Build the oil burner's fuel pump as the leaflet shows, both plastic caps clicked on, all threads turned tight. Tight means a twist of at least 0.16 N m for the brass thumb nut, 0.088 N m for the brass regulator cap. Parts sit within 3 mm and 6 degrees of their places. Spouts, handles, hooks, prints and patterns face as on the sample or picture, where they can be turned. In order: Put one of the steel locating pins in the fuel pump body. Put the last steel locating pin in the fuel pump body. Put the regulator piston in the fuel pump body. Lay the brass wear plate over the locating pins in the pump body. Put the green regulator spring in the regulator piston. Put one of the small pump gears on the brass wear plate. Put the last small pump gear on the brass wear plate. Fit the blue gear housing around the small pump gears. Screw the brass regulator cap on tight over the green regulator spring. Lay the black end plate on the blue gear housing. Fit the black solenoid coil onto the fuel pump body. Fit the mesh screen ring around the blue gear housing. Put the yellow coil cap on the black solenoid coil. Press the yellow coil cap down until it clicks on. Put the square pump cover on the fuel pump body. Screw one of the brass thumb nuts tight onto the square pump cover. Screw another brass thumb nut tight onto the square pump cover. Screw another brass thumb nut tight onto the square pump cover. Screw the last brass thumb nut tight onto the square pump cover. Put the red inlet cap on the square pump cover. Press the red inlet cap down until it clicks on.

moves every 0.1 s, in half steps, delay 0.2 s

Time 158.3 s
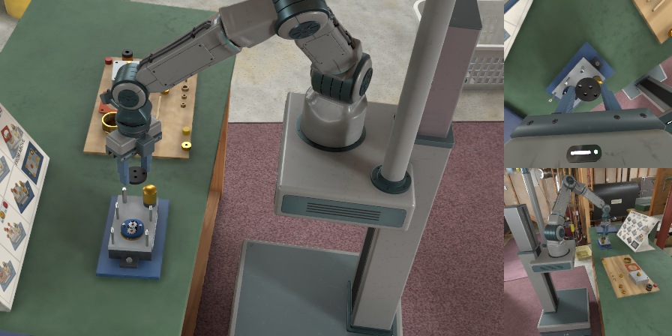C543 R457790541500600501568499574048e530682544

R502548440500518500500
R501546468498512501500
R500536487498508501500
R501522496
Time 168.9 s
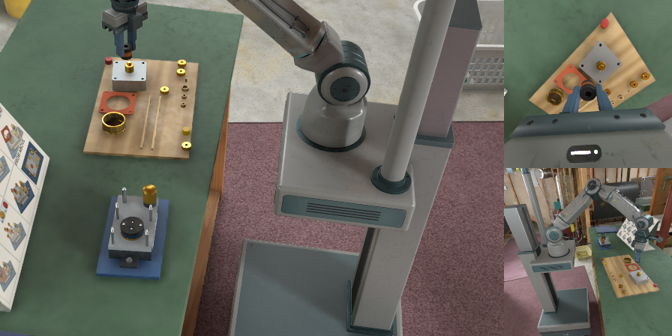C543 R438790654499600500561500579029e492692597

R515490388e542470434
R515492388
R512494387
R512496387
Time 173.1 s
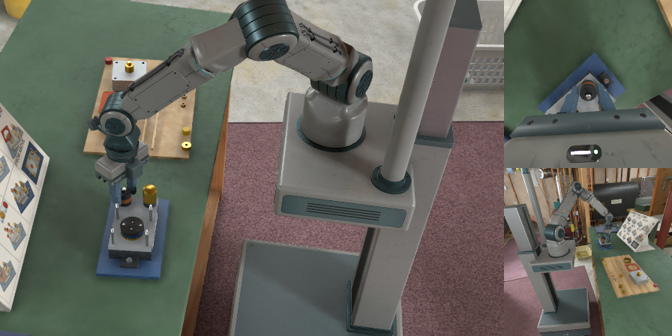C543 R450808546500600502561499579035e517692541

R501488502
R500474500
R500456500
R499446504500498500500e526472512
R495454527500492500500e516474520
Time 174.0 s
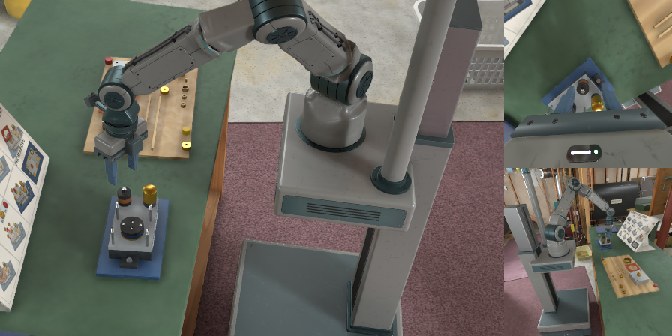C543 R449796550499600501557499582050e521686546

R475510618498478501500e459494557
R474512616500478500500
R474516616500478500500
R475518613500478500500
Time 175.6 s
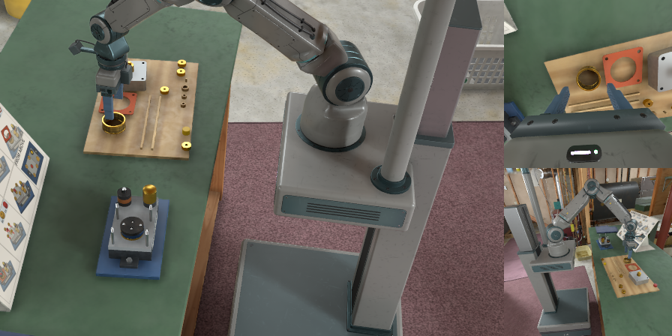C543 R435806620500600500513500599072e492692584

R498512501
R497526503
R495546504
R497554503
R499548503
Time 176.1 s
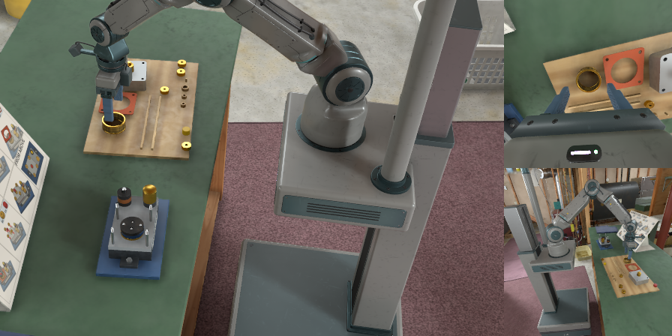C543 R434809620500600500513500599072e491694584

R500534500
R500520500
R500512500
hold
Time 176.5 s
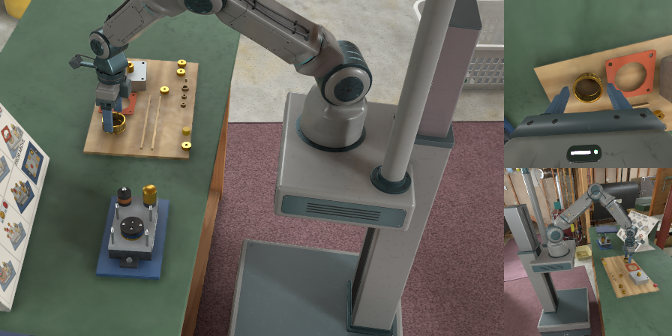C543 R434818620500600500513500599072e487699586

hold
hold
R502502499500500500497
R502502499500500500496
hold
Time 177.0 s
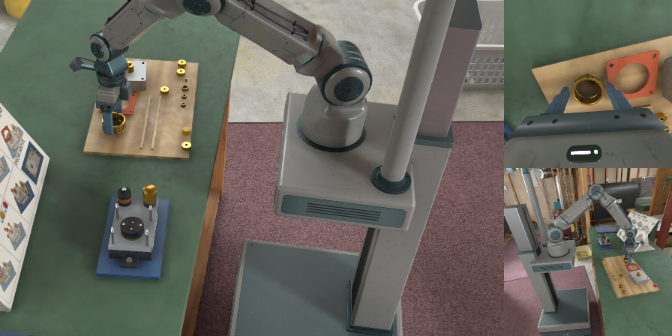C543 R434819620500600500513500599072e487699586

hold
hold
R500502500500500500497
hold
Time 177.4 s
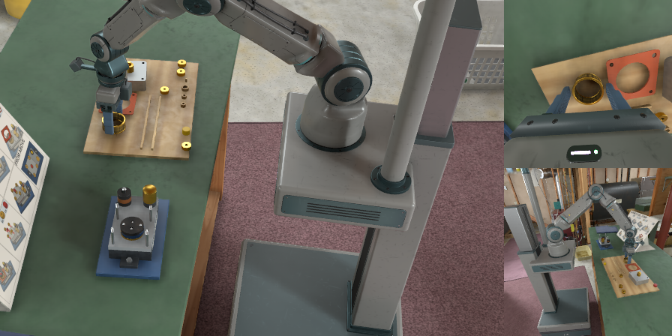C543 R434819620500600500513500599068e487699586

R500502500500500500497
hold
R500502500500500500497
hold
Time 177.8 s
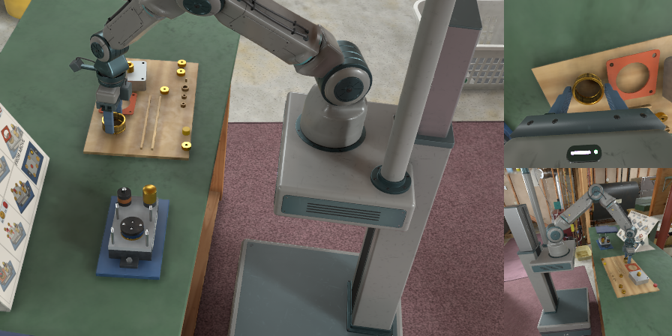C543 R434819620500600500513500599062e487699586

R500502500500500500497
hold
R500502500500500500497
hold
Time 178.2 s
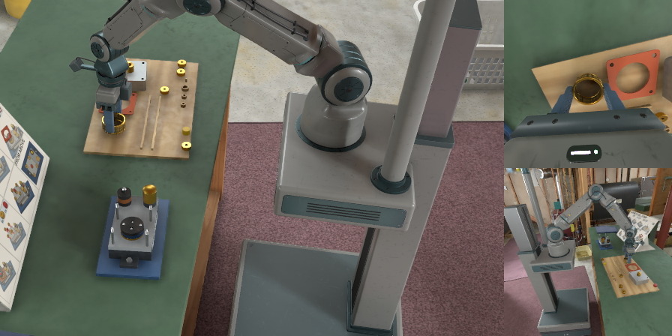C543 R434819620500600500513500599056e487699586

hold
R501494502
R501482502
R502468493500498500500
R504460477500496500500
R511456454500494500500
R520454425500490500500e546458449
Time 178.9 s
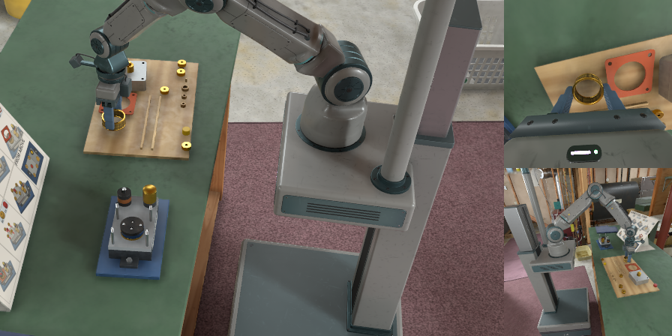C543 R434815620500600500513500599056e488697585

R525456404500488500500
R527458392500488500500
R527464392500488500500
R526466391500488500500
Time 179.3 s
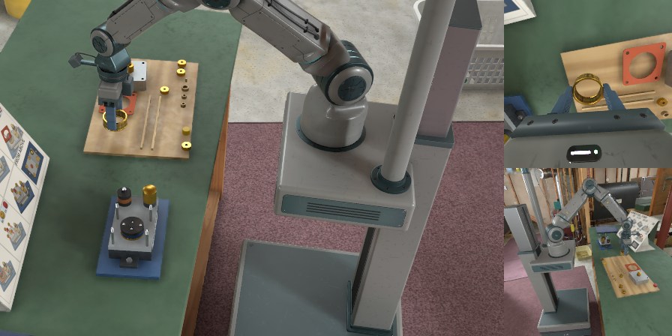C543 R437806606500600500506500600056e497689577

R527470388500488500500
R527470388499486498500
R528472390499486498500e552482456
R527476388500488500500
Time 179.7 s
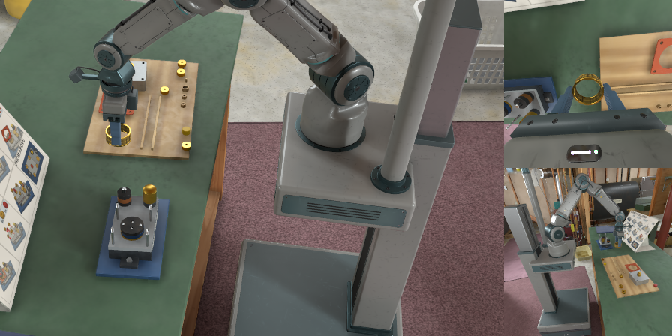C543 R443798584499600501498499600056e508683567

R529478387500488500500
R527480388500488500500
R527484388499486498500
R526488384499486498500
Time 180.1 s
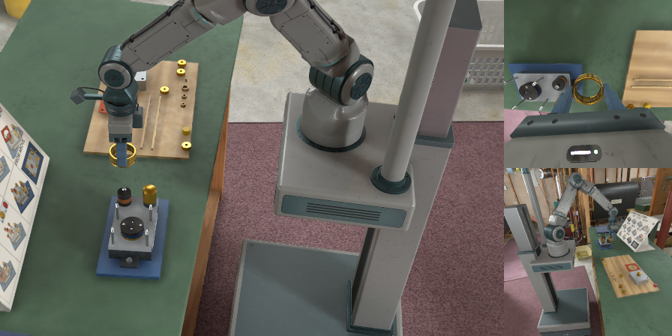C543 R449793561500600501489499599056e518680559

R527496388500488500500e530508459
R526506391500488500500e527514456
R523522411500490500500e514520461
R514538440498492501500e500520470
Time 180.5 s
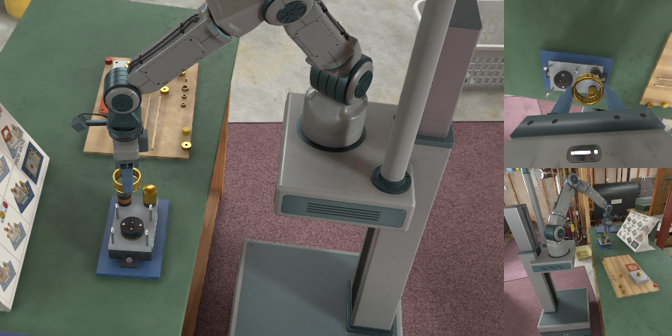C543 R454790538500600501480499598056e524680551

R507544472
R503538490
R500528500
R498516501
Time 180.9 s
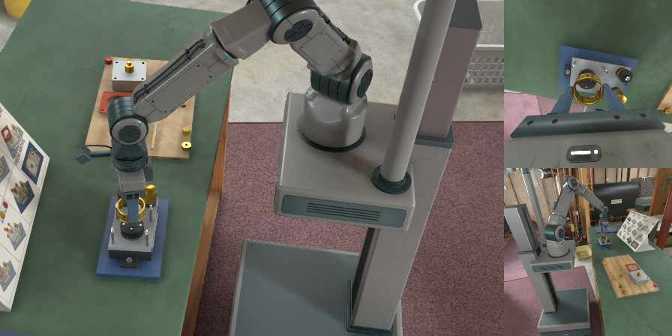C543 R457796524500600501474499597056e525685544

hold
R500504500
hold
hold
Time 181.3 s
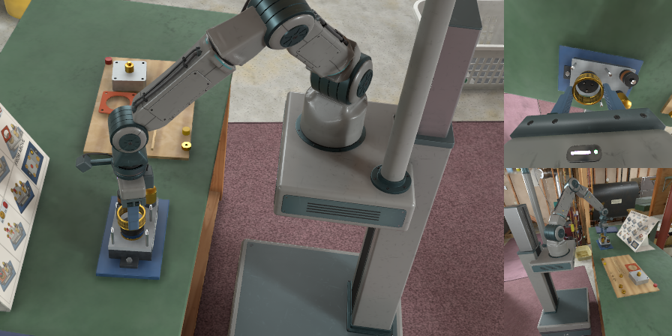C543 R457799524500600500474500597056e523686543

hold
R501508502
R501516502
R501518502
R500516500
R500522500
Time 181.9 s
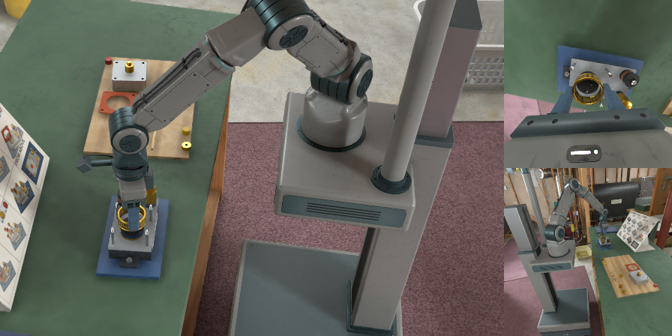C543 R457801524500600500474500597056e523687543

R500530500
R500532500
R500526500
R500516500
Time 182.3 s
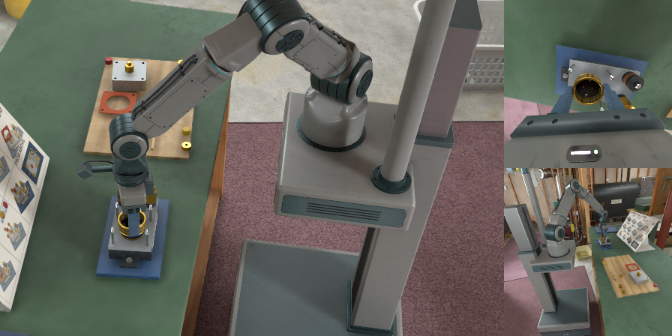C543 R457805524500600500474500597056e521689542

hold
hold
R500502500500500500507
hold
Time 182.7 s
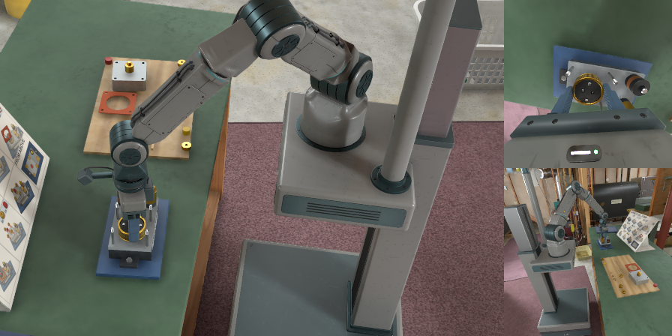C543 R457808524500600500474500597056e520690541

R500500500
R500490500
R501474502
R501454502
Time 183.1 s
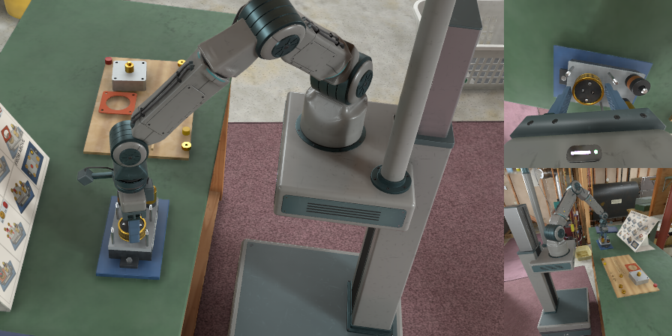C543 R457808524500600500474500597063e520690541

R502444506
R504450524
R511464549499500498497
R519478581499500498496e517462541
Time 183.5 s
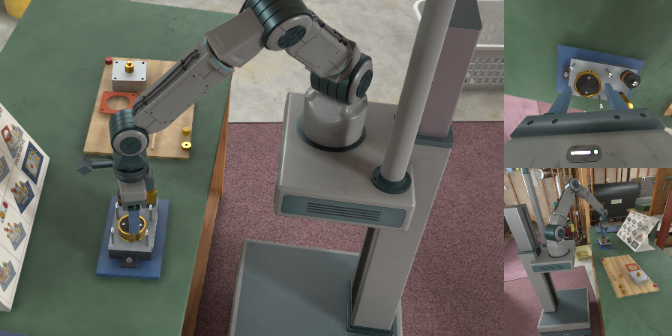C543 R457800524500600500474500597063e523686544

R522490603500500500497e517462547
R526500612
R524506615502500499497
R524508615
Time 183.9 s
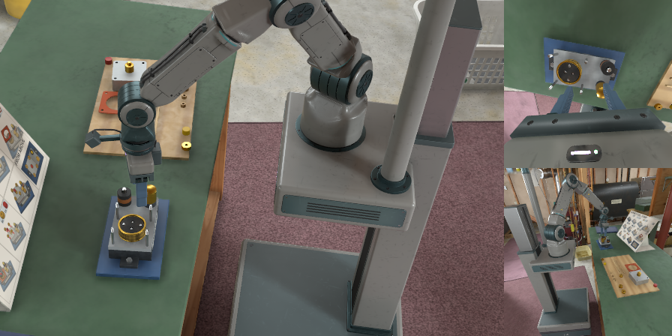C543 R461794539500600500474500597057e526679552

R526512614500500500497
R526516614500500500500
R526518614500500500497
R526520612
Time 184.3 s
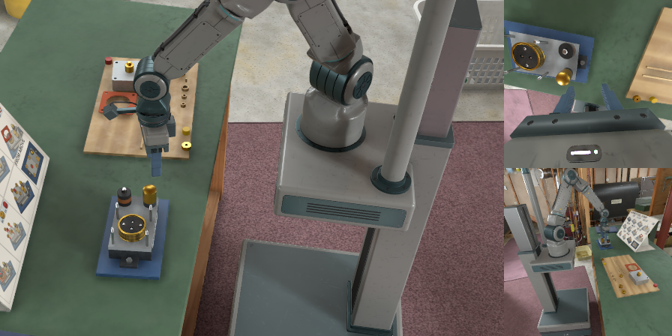C543 R466795562500600500474500597051e526673563

R526522612502500499497e489492545
R524524613e484496544
R524526613502500499497e477498549
R523530611e473502554
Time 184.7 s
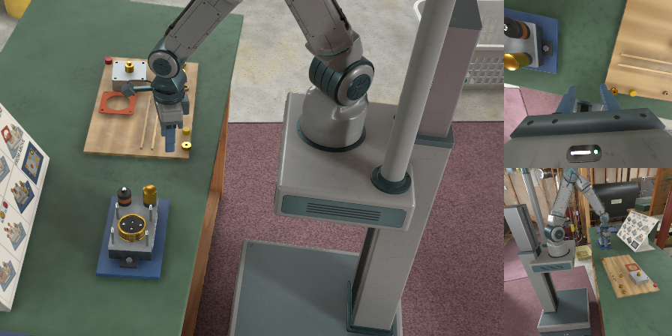C543 R471799585500600500474500597045e523671574

R524534606500500500497e469506556
R522536590
R518534572501500502497
R511530547
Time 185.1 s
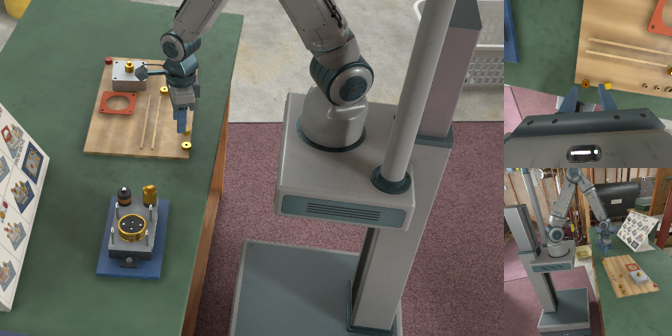C543 R476805607500600500474500597039e517672585

R506524528500500500497
R502518512
R499510504
R500506500
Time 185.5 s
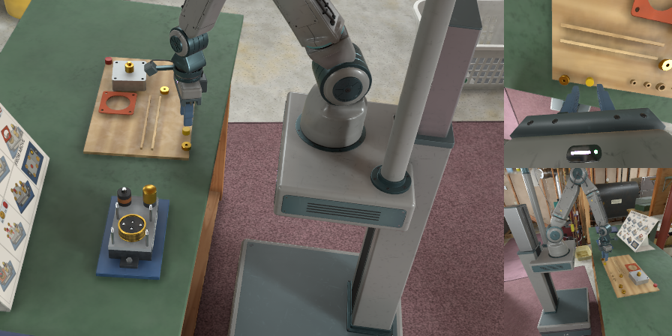C543 R479810618500600500474500597033e511674593

R500504500
hold
hold
R500512500501500502500
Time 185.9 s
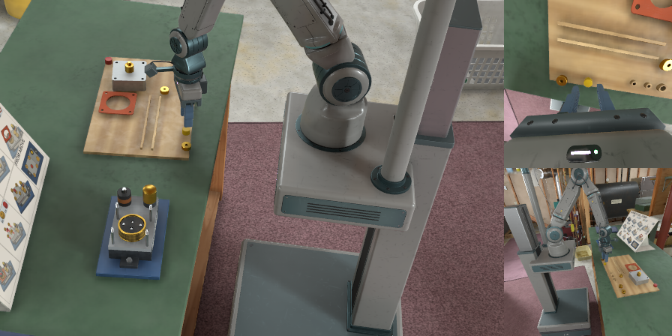C543 R479812619500600500474500597033e510675594

R500524500
R501536502
R501542502498500501500
R500538500
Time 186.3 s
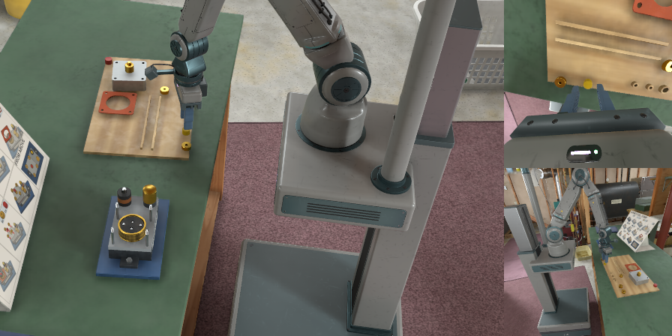C543 R479814619500600500474500597033e509676595

R500526500
R500516500
hold
hold
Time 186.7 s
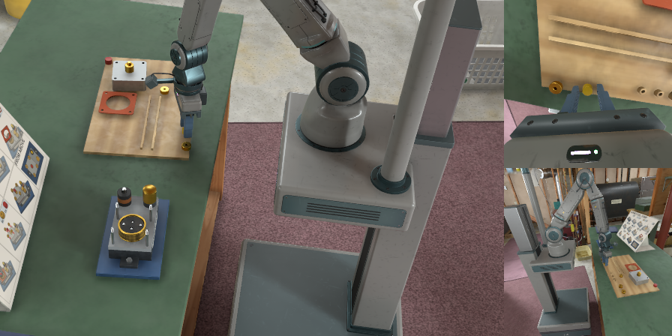C543 R479821619499600499474501597033e504680600

hold
R500502500500500500497
hold
R500504500500500500497
hold
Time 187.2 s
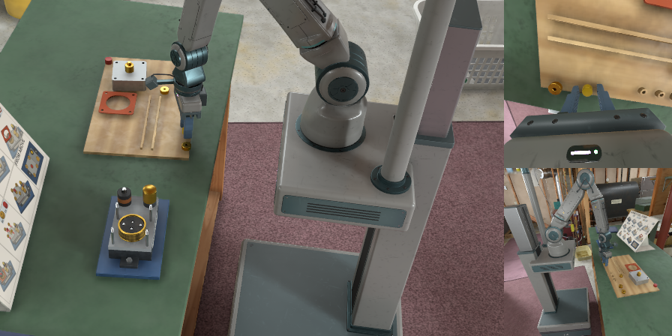C543 R479821619499600499474501597031e503680600

R500502500500500500497
hold
R500502500500500500497
hold
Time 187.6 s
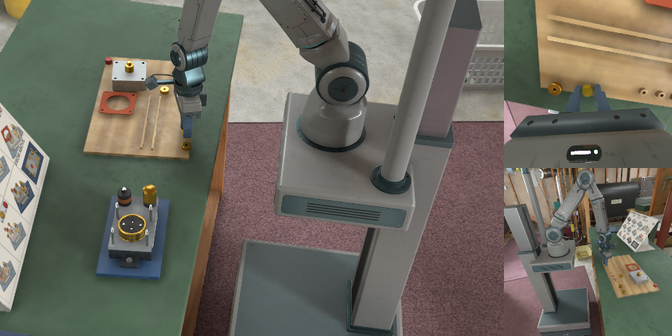C543 R479821619499600499474501597025e503680600

R500502500500500500497
hold
R500502500500500500497
hold
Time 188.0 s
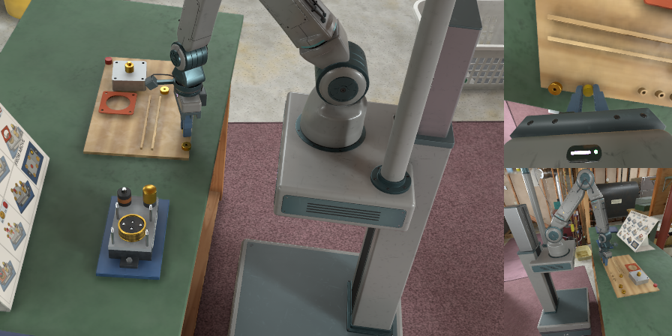C543 R479821619499600499474501597019e503680600

hold
R500492500
R499478498
R496468484
R490464465
R478460440
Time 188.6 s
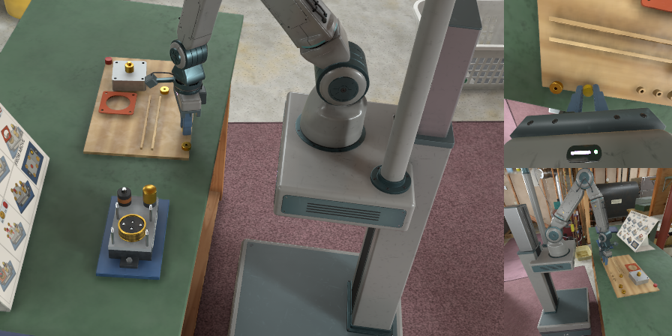C543 R479819619499600499474501597019e505679599

R469458420e538482416
R463460405e540486415
R462462401
R462464401
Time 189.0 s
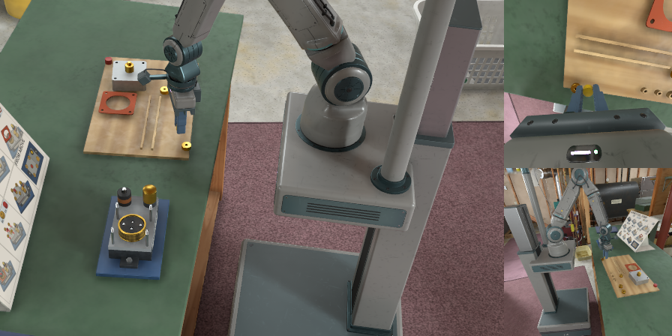C543 R475810608499600499474500597019e511675587

R462466401
R463470398501500497500
R461470399
R461472397
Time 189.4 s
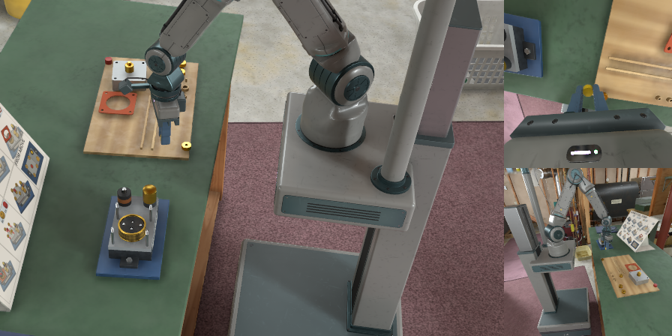C543 R467802588499600500474500597019e518674573

R461476397e512512451
R461482397e507518449
R461486399e502522452
R466494412e496524461
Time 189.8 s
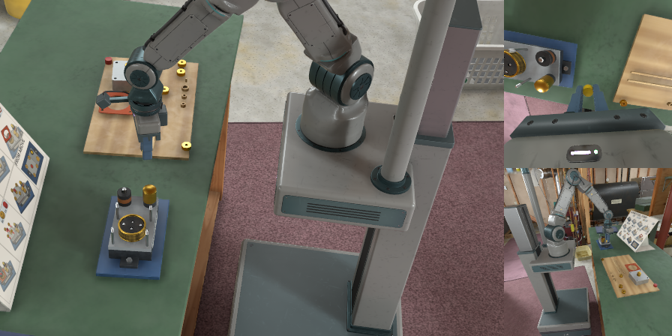C543 R459796567500600501474500597019e521676563

R473504431
R484512455
R490518474
R496514489
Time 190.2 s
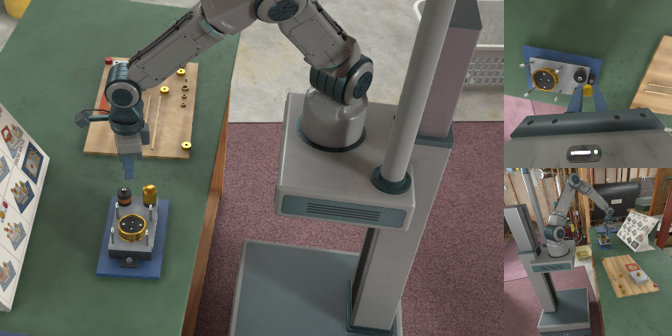C543 R452794549500600501474499597019e520681554

R497510497
hold
hold
hold
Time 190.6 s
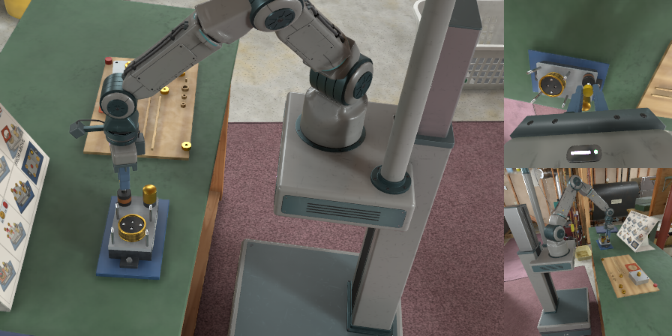C543 R451797545500600500474500597019e519683552

R501510502
R499518503499500498500
R499520503
R500518500
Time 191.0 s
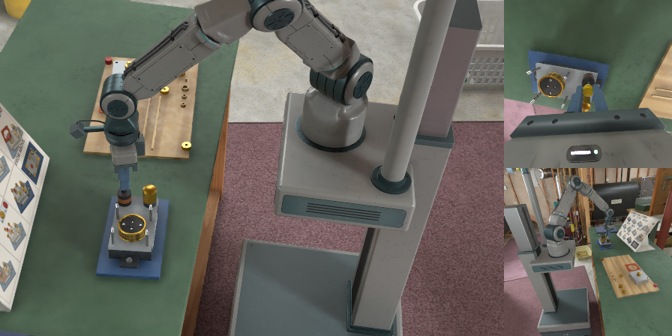C543 R451798545500600500474500597019e518683552

R502518499
R500518500
hold
hold
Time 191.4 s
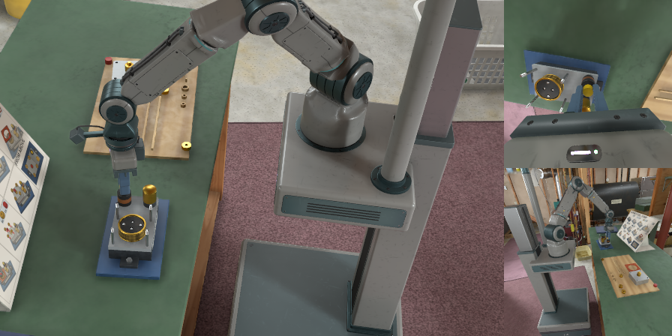C543 R451801545501600500474500597019e516685551

R500502500
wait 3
R501502502500500500507
hold
hold
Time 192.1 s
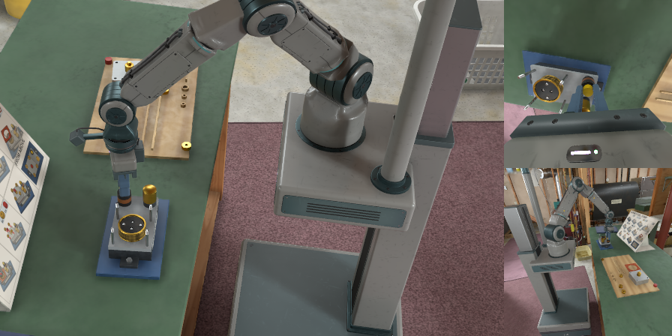C543 R450802545501600500474500597019e516686551

hold
R500498500
R500492500
R500486500501500502500
R502486499
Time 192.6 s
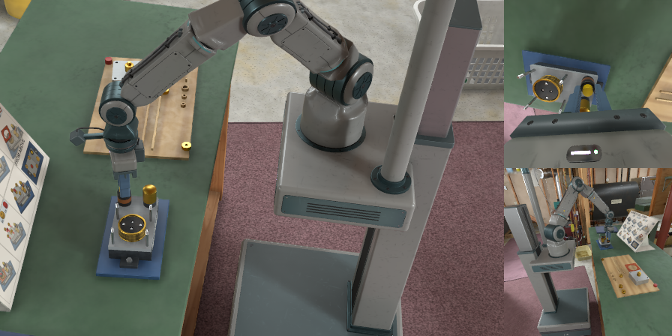C543 R451802546501600500474500597026e516685551

R502490499
R500494500
hold
hold
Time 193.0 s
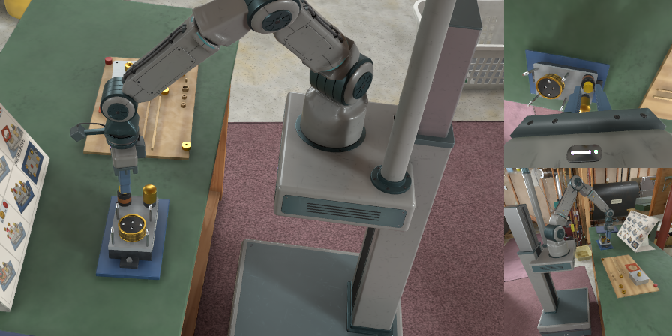C543 R451799546500600500474500597026e517684552

R500502500500500500497
hold
R500502500500500500497
hold
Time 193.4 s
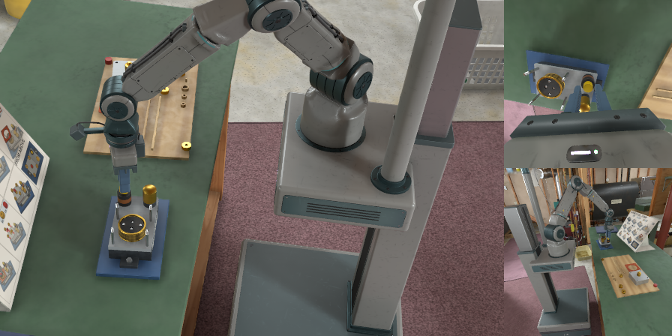C543 R451798546500600500474500597022e518684552

R500502500500500500497
hold
R501502502500500500497
hold
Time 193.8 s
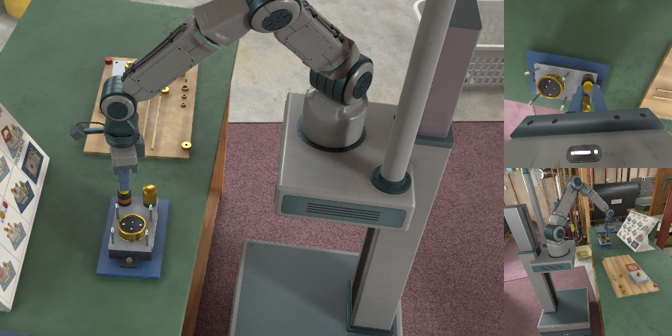C543 R450798545500600500474500597016e518684552

R500502500500500500497
hold
R500502500500500500497
hold
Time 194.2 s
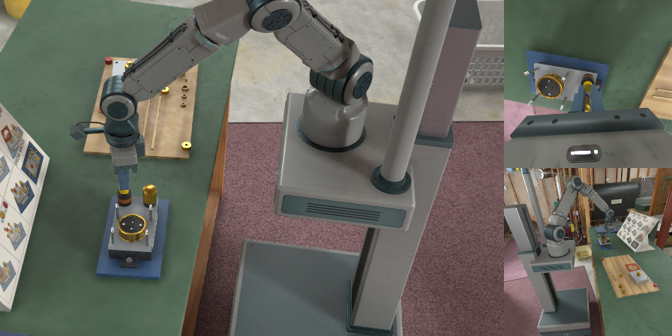C543 R451798546500600500474500597010e518684552

R501502502500500500497
hold
R500504500
R500508500
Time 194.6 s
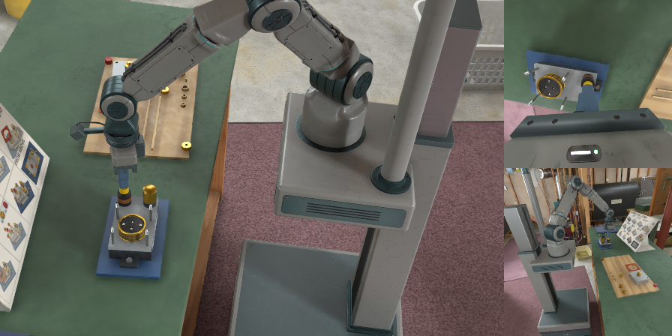C543 R451798546500600500474500597000e518684552

R502512499
R503516501
R503520501
R503526501
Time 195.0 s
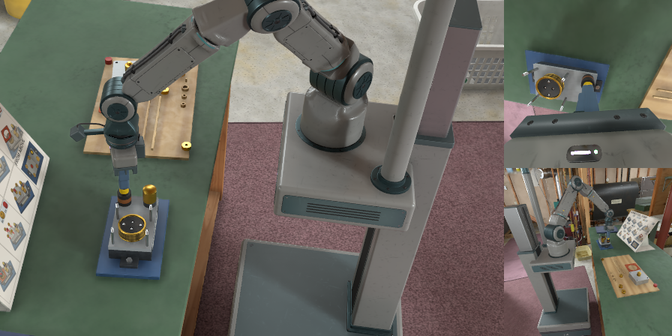C543 R451799546500600500474500597000e517684552

R505532502
R505536502
R505542502
hold
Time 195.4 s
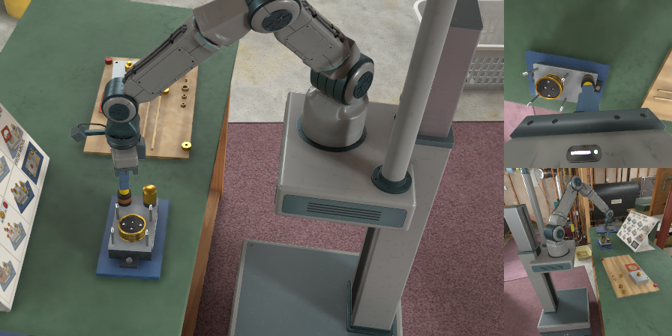C543 R451800546499600500474500597000e517684552

hold
R505532502
R503520501
R503510501
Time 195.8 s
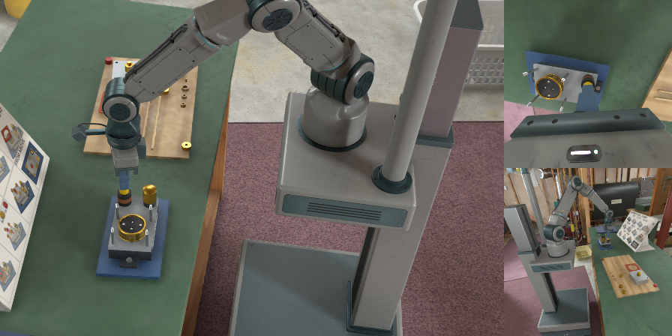C543 R451800546499600500474500597000e517684552

R500502500
R500498500e506498494
R500496500500500500528
R500498500
